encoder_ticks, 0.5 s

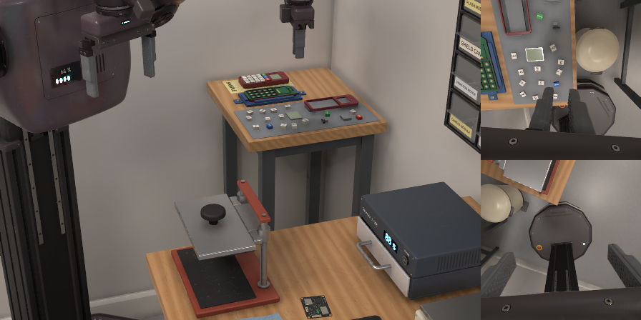R joints 162 22 -110 121 -57 60 -164, 306 -29 357, 0 0 -100, 0 -100 0, 110. L joints 133 18 87 114 60 32 2, 166 595 202, 0 0 -100, 80 -60 0, 17. Torso joints 695. Base. Camera 1346 -782 880, -62 62 -47, 71 70 -1
3889,2294,791,3426,1400,2733,182,110,3565,2252,3041,3341,2734,2410,2068,17,695,0,0,2048

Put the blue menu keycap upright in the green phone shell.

3890,2294,791,3426,1400,2734,182,110,3496,2331,3159,3420,2642,2237,2077,20,695,0,0,2048
